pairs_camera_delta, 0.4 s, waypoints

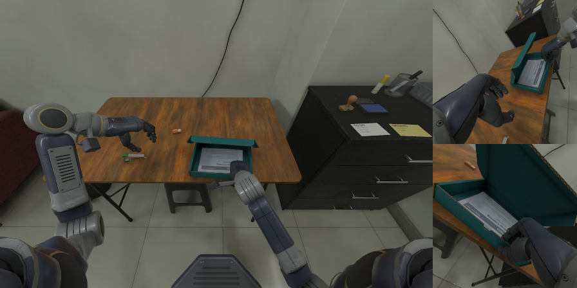R 77 143 686, 0 53 85, -3 -85 53, 0, tips 16 40 124, 22 53 126, 4 52 125, -12 51 121, -27 51 110. L -243 -1 537, 13 57 81, -70 63 -33, 40, tips 15 -19 124, 21 -74 126, 4 -74 125, -12 -75 122, -28 -77 109. Base. Head 0 48. Camera 638, 0 -67 -74

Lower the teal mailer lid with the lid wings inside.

R: position x=-8 y=-1 z=+0 rotation rx=-0.1 ry=+0.8 rz=+1.6 grip=+1 thumb thumb_x=+1 thumb_y=+14 thumb_z=-5 index index_x=-1 index_y=-9 index_z=-3 middle middle_x=-1 middle_y=-4 middle_z=-1 ring ring_x=+0 ring_y=-2 ring_z=+0 little little_x=+0 little_y=-1 little_z=+0 | L: position x=+0 y=+0 z=+0 grip=-1 thumb thumb_x=+0 thumb_y=+0 thumb_z=+0 index index_x=+0 index_y=+0 index_z=+0 middle middle_x=+0 middle_y=+0 middle_z=+0 ring ring_x=+0 ring_y=+0 ring_z=+0 little little_x=+0 little_y=+0 little_z=+0 | base forward=+0 left=+0 turn_left=+0.0 | head pan=-0.2 tilt=+0.0
